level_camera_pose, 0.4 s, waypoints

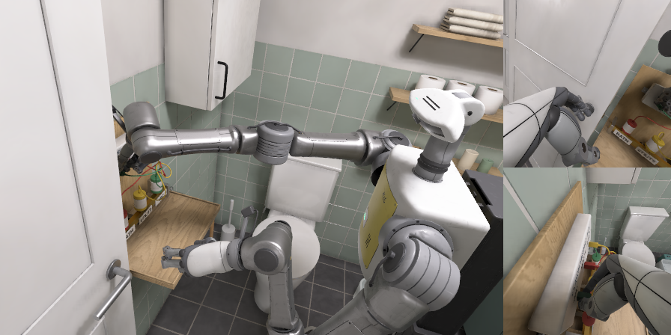R -308 542 769, -57 81 -14, 35 40 85, 0, tips 17 39 133, 17 62 136, 7 49 68, -11 46 61. L -87 588 546, -47 57 67, 82 0 57, 58, tips 13 -14 134, 26 -88 135, 7 -88 135, -11 -44 71. Base. Camera 790, 7 53 85, 99 -13 0
R423636442443581486535540585000t500500500i500500500m500500500r500500500 L478647387453557567582500557058t500500500i500500500m500500500r500500500 B500500500

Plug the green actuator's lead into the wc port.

R424636443443581486535540585000t503527488i506470486m500499500 Lm500501500
